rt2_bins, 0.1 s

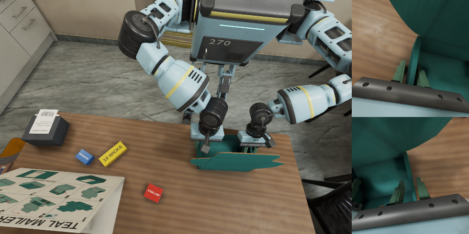R 561 -101 883, 16 0 -99, 7 -100 1, 30. L 570 109 824, 56 6 -83, 7 -100 -2, 26. Base. Camera 782 -209 1497, -48 -1 -87, -10 99 4

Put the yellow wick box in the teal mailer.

0 127 127 135 127 139 126 184 128 128 128 128 128 128 195 128 128 128
